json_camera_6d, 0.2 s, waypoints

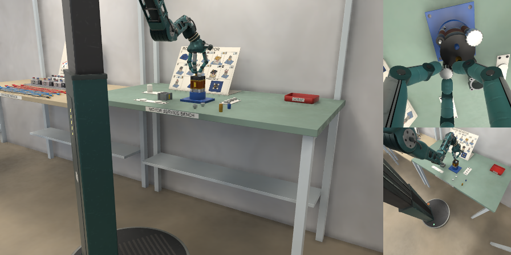R 25 -295 1690, -1 96 27, -96 7 -29, 21, tips 0 -19 152, 16 9 152, -17 10 152. Base. Camera 1166, 0 -96 -26
{"arm": {"position": [0.025, -0.295, 1.690], "rotation": [0.295, 0.258, -0.920, -0.955, 0.070, -0.287], "gripper": 0.021, "thumb": [0.000, -0.019, 0.152], "index": [0.016, 0.009, 0.152], "middle": [-0.017, 0.010, 0.152]}, "base": [0.000, 0.000, 0.000]}

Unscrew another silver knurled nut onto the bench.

{"arm": {"position": [0.024, -0.295, 1.691], "rotation": [-0.214, 0.261, -0.941, -0.977, -0.062, 0.205], "gripper": 0.021, "thumb": [0.000, -0.019, 0.151], "index": [0.017, 0.010, 0.152], "middle": [-0.017, 0.010, 0.151]}, "base": [0.000, 0.000, 0.000]}
